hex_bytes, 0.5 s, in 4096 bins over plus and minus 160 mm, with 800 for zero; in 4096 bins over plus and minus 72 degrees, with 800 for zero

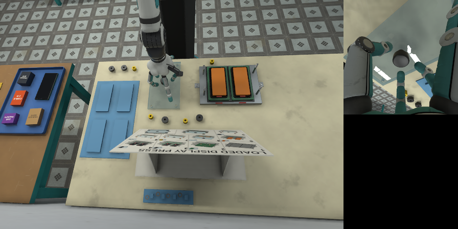R -103 689 469, 0 100 1, -100 0 3, 59, tips 0 -38 146, 109 -35 133, 22 30 146, -22 30 146, -111 -36 131. Base. Camera 739, -9 92 39, 100 10 0

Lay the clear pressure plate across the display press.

801802846800800800A658008297FF8008008007E37E47FF81D7D77FF800800800800800800
